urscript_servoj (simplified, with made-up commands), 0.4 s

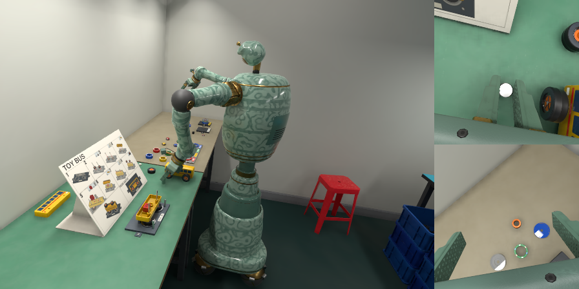R joints 83 13 -58 49 67 -80 -130, 750 -169 327, 64 3 -77, 4 -100 0, 110. L joints 49 98 -123 124 -8 -53 -31, 177 504 38, 43 27 -86, 54 -84 0, 17. Torso joints 395. Base. Camera -733 1274 720, 57 -74 -37, -76 -64 12
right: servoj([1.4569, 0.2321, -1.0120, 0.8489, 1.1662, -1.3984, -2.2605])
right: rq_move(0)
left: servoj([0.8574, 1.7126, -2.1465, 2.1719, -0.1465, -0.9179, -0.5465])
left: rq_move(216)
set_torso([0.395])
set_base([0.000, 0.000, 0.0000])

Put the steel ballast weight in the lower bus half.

right: servoj([1.4572, 0.2312, -1.0122, 0.8476, 1.1660, -1.3980, -2.2608])
left: servoj([0.8439, 1.8777, -2.0409, 2.2125, -0.0011, -0.8316, -0.6053])
left: rq_move(230)
set_base([0.000, 0.000, 0.0005])
